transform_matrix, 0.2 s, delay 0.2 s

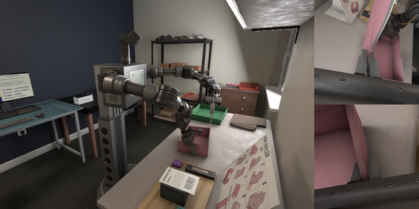R 574 -124 787, 39 0 -92, 0 -100 0, 9. L 653 108 982, 0 -82 -58, -100 0 0, 3. Base. Camera 641 -1008 1374, -32 90 -31, 94 34 0
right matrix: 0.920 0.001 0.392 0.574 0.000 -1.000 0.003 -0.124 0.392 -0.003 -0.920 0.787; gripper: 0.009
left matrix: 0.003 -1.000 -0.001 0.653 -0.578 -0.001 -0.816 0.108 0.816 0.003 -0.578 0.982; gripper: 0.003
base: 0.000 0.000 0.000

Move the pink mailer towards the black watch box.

right matrix: 0.904 0.002 0.428 0.575 0.000 -1.000 0.005 -0.122 0.428 -0.004 -0.904 0.789; gripper: 0.026
left matrix: 0.010 -1.000 -0.004 0.653 -0.574 -0.002 -0.819 0.107 0.819 0.010 -0.574 0.979; gripper: 0.000
base: 0.000 0.000 -0.001
